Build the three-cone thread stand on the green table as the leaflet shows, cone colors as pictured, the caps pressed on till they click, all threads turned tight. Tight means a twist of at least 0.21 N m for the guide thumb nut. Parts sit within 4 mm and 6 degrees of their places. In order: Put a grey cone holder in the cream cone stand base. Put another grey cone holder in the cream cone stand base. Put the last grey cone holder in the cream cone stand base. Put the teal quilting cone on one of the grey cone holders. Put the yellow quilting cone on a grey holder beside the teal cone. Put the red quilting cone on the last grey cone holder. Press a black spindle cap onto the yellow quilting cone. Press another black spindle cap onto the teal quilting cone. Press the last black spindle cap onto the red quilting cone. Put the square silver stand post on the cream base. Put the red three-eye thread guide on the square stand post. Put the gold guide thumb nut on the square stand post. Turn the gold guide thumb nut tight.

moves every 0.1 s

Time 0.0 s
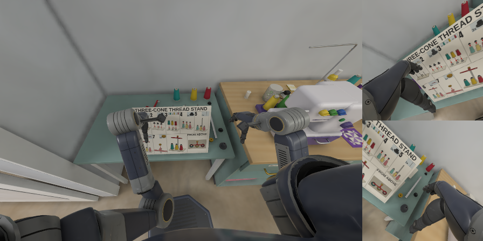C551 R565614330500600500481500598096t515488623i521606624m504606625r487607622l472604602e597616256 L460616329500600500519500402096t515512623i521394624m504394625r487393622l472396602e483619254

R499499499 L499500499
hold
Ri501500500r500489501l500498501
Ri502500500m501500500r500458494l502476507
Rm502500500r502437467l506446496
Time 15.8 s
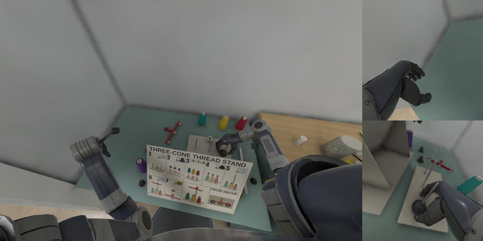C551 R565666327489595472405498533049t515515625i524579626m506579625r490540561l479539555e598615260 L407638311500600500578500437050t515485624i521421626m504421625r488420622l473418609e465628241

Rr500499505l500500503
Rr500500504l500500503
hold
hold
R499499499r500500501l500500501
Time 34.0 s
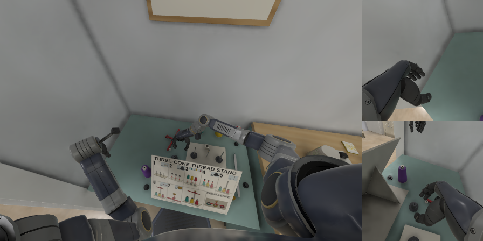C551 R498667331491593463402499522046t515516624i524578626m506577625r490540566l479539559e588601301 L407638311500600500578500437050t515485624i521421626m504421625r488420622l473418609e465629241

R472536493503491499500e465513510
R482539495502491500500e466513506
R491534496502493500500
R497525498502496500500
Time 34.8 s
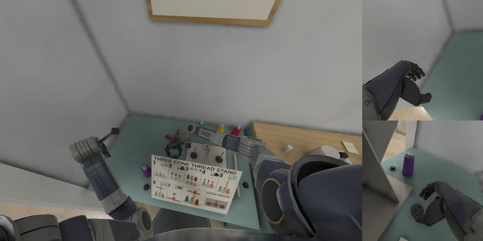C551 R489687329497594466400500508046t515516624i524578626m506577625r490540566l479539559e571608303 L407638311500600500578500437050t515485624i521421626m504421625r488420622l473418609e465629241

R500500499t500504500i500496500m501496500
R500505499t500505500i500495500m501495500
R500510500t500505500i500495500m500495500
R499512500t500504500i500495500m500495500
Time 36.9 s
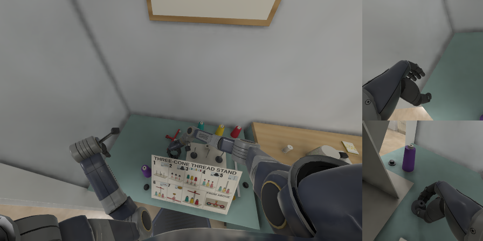C551 R489695329497594466400500508018t515529624i524561625m506561625r490540559l479540553e566611301 L407638311500600500578500437050t515485624i521421626m504421625r488420622l473418609e466628241

R500477500l500501498e512491506
R501466499500499500500e517486509
R502457499500498500500r499501499
R508453499500498500500
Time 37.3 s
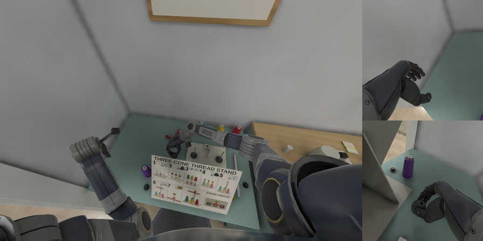C551 R490681329498594467400500506018t515529624i524561625m506561625r490541557l479541551e574605304 L407638311500600500578500437050t515485624i521421626m504421625r488420622l473418609e465629241

R517454499499498500500
R527459499499497500500r500502499e529482500
R534464498e531482497
R539469499500498500500
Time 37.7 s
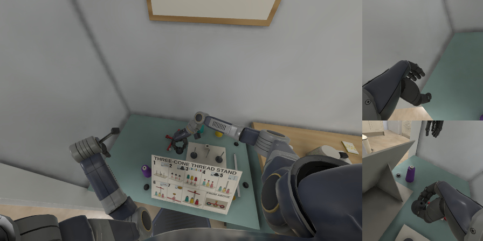C551 R501662330498594466400500503018t515529624i524561625m506561625r490543556l478541551e588598304 L407638311500600500578500437050t515485624i521421626m504421625r488420622l473418609e466628241

R542472499
R543474499499498500500
R544475499499498500500e525485487
R544476499500498500500e524483487
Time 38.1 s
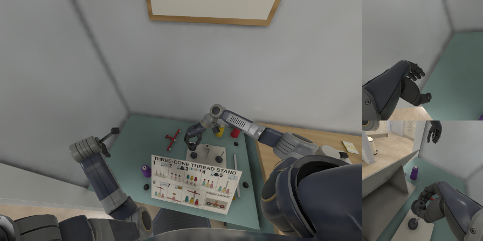C551 R520651330499594467400499501018t515529624i524561625m506561625r490543556l478541551e601592297 L407638311500600500578500437050t515485624i521421626m504421625r488420622l473418609e465628241

R544478499500498499500
R546483500499498499500
R545491500499497500500
R530512499500497500500e505500492
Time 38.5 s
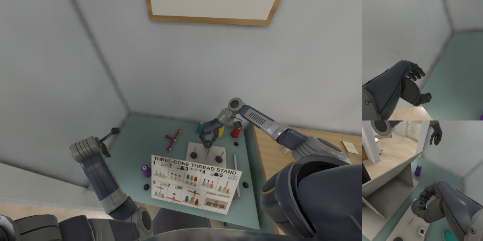C551 R540644331500594466400499497018t515529624i524561625m506561625r490543556l478541551e609588289 L407638311500600500578500437050t515485624i521421626m504421625r488420622l473418609e465628241

R514531499500497500500e496508499
R505532500e492511502
R500524499
R499512499
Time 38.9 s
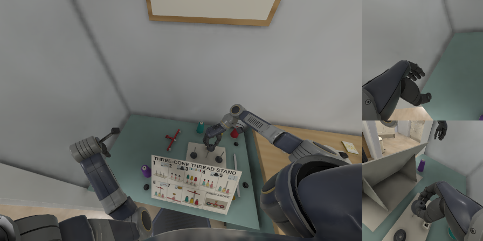C551 R544656331501594466400499495018t515529624i524561625m506561625r490543556l478541551e607592288 L407638311500600500578500437050t515485624i521421626m504421625r488420622l473418609e465629241

hold
hold
hold
hold
hold
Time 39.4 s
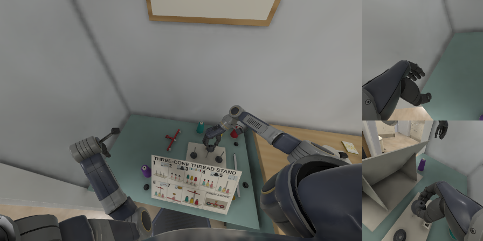C551 R544657331501594466400499495018t515529624i524561625m506561625r490543556l478541551e607592288 L407638311500600500578500437050t515485624i521421626m504421625r488420622l473418609e465629241

R498499499
hold
hold
hold
R499502499501500500500
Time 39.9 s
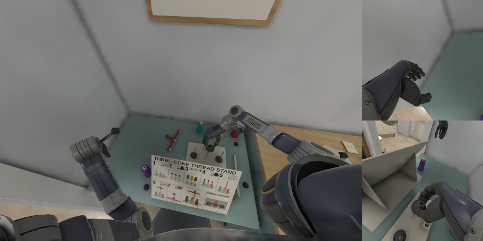C551 R544657331501594467400499495018t515529624i524561625m506561625r490543556l478541551e607592289 L407638311500600500578500437050t515485624i521421626m504421625r488420622l473418609e465629241

R498505498502500500500
R498507498502500500500
R499508498
R499509499
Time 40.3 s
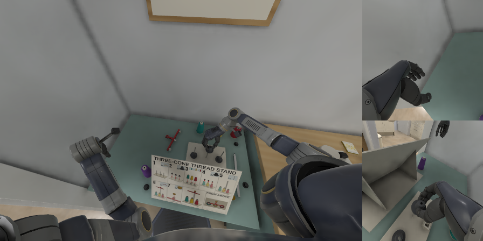C551 R544661331501595468400499495018t515529624i524561625m506561625r490543556l478541551e607594288 L407638311500600500578500437050t515485624i521421626m504421625r488420622l473418609e465629241

R499511499
R500518499
R500526499e492508504
R500531499
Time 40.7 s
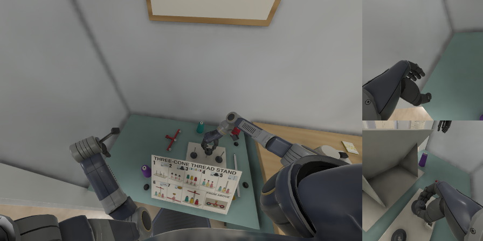C551 R544670331501595468400499495018t515529624i524561625m506561625r490543556l478541551e604597288 L407638311500600500578500437050t515485624i521421626m504421625r488420622l473418609e465628241

R499533499
R499534499t500515496i498492498l500501500
R499533499
R500527499
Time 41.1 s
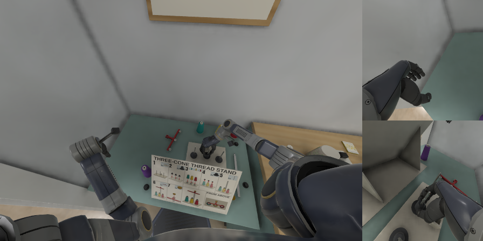C551 R544686331501595468400499495018t514529624i523561625m506562625r490543556l478542551e597603289 L407638311500600500578500437050t515485624i521421626m504421625r488420622l473418609e465628241

R500519499e490504506
R500513499
R500510499
R500505499
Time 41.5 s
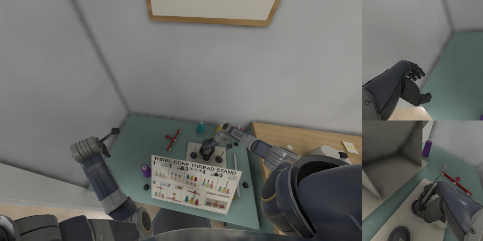C551 R544692331501595468400499495018t514529624i523561625m506562625r490543556l478542551e594605291 L407639311500600500578500437050t515485624i521421626m504421625r488420622l473418609e465629241

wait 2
Rt501507498i500496499m500497499
R499499499t500499500i500499500m500499500
Rt500499500i500502500m500502500
R500498500t500498500i500503500m500503500
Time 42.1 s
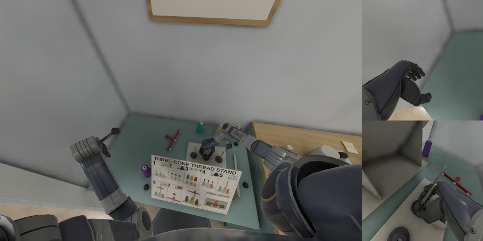C551 R544691331501595468400499495021t514527624i523562626m506562625r490543556l478542551e593605291 L407639311500600500578500437050t515485624i521421626m504421625r488420622l473418609e465629241

R500490502t500497500i500504500m500504500
R500481505t500493500i500509500m500509500r500499502l500499501
R500476506t501486500i500516500m500516500r500500504l501498505
R499475506t501484500i500518500m500518500r500499504l500499503
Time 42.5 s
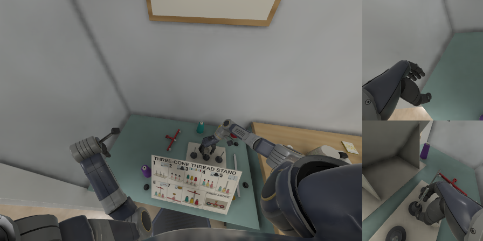C551 R544685333501595469400499495039t514519624i523573626m506573625r490542558l478541553e596603291 L407639311500600500578500437050t515485624i521421626m504421625r488420622l473418609e465629241

R499477506502503499500t501489500l501498503
R499480507503507499500t500495500r500497504l501498503e513491495
R499483518505511498500r500498504
R497486531506513498500r500498503
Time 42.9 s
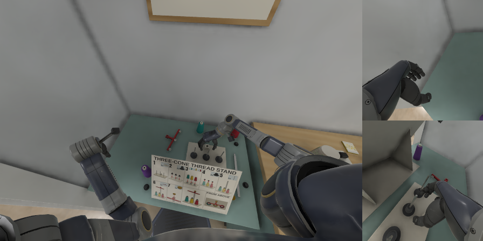C551 R543676339500596473400502505062t515508624i523585626m506585625r490540563l479538557e601599290 L407638311500600500578500437050t515485624i521421626m504421625r488420622l473418609e465629241

R495488541506513498500r500500502l500500502
R495489546506512498500r500500502e490492520
R495488548507513498500e490490521
R495489548508515498500l500501501e489491519
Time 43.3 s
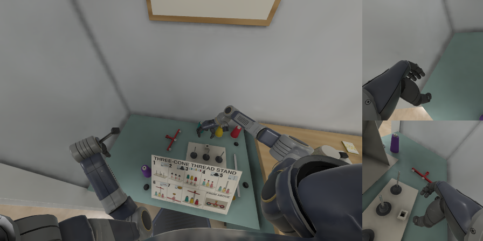C551 R541671359498598482403503525062t515508624i523585626m506585625r490540566l479538559e597596298 L407638311500600500578500437050t515485624i521421626m504421625r488420622l473418609e465628241

R495489548508514498500e485492520
R496490547507513498500e482492521
R496494542507513498500e483494518
R496499535507513498500
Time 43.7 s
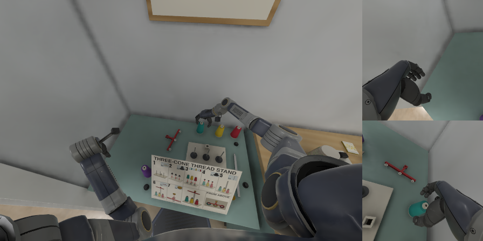C551 R538667380498600493411502545062t515508624i523585626m506585625r490540566l479539560e589592306 L407638311500600500578500437050t515485624i521421626m504421625r488420622l473418609e465629241

R498503521507512498500
R499505508505509498500
R500503500503504499500m501500500
hold
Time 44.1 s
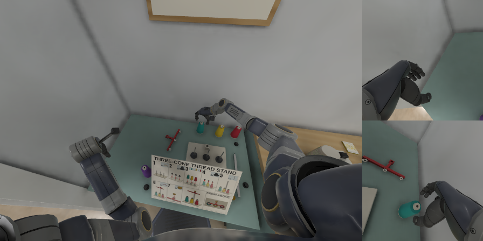C551 R538669387500600500417500556062t515508624i523585626m506585625r490540566l479539560e588593306 L407638311500600500578500437050t515485624i521421626m504421625r488420622l473418609e465629241

hold
R499500499
R499501499t500505500i500497500m500496500
R499507498i500496500m500495500
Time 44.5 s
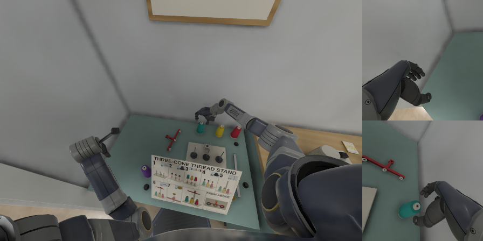C551 R538669387500600500417500556060t515509624i523584626m507584625r490540566l479539560e588593306 L407638311500600500578500437050t515485624i521421626m504421625r488420622l473418609e465629241

R499514498t500505500i500496500m500495500
R499516498t500504500i500495500m500495500
R499515499t500504500i500495500m500495500
R499514499t500504500i500495500m500495500
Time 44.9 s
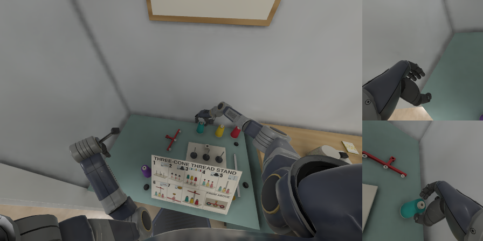C551 R537676387500600500417500556048t515515624i523578626m507577625r490540566l479539560e584597306 L407638311500600500578500437050t515485624i521421626m504421625r488420622l473418609e465629241

R500512499t500504500i500495500m500495500
R500506499t500504500i500494500m500495500
Rt500504500i500494500m500495500
Rt500499500i500494500m499500500
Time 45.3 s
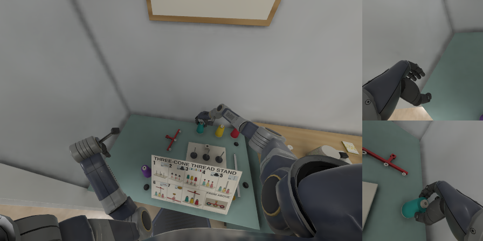C551 R537679387500600500417500556038t515519624i523571626m507572625r490540566l479539560e582598306 L407638311500600500578500437050t515485624i521421626m504421625r488420622l473418609e465629241

Rt500501500i500499500m500499500
Rt501508499i500497499m500496499r500501499l500500499
Rt501517497i499493498m500493498r500500497l501500497
Rt501515497
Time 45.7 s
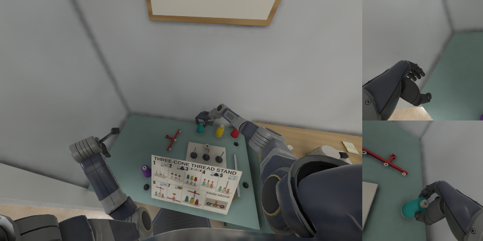C551 R537679387500600500417500556035t515520624i523570625m506571625r490540564l479539558e582598306 L407638311500600500578500437050t515485624i521421626m504421625r488420622l473418609e465628241

Rt501515497i499492498m500492498r500500497l501500497
Ri499491498r500500497
Rt501515497r500500497l500500498
Rt502516497r500500497l500500498
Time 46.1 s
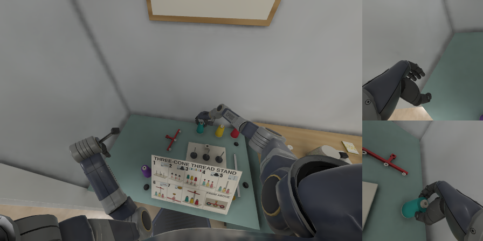C551 R537679387500600500417500556035t515520624i524570625m506570625r490540560l479539555e582598306 L407638311500600500578500437050t515485624i521421626m504421625r488420622l473418609e465629241

Rl500501498
Rt502517496m499492497r500501497l500501498
Ri499491498l500501498
Rt502518496m500491497l500501498
R500499498i499490498r499501499
Rl500501499
Rt502519496r500502499
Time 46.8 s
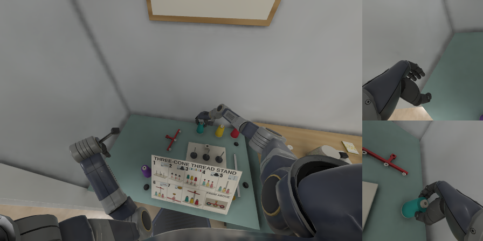C551 R538679386500600500417500556034t515521624i524570626m506570625r490542556l478542551e582598306 L407638311500600500578500437050t515485624i521421626m504421625r488420622l473418609e465629241

hold
Ri499489497
R500493499t502520495m500491497
R500482499r499501500e510490502
R497472491500498500500
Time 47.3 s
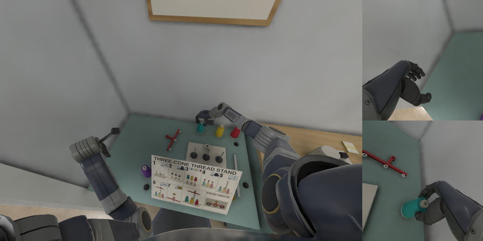C551 R537675386500600500417500556034t515520624i524569625m507570625r490543556l478542551e584596306 L407638311500600500578500437050t515485624i521421626m504421625r488420622l473418609e465628240

R493466477500495500500
R490465466500494500500
R489465460500496500500e531486483
R488467458500496500500e529484483
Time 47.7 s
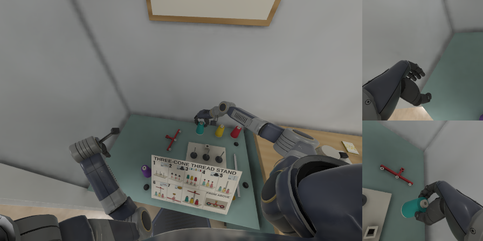C551 R533660371500600501413500549034t515521624i524569625m507570625r490543556l478542551e599591300 L407638311500600500578500437050t515485624i521421626m504421625r488420622l473418609e465629241

R487468457499496500500e524484485
R486468458499496500500e520485486
R487468458499495500500e518484487
R487468457499495500500e516484488
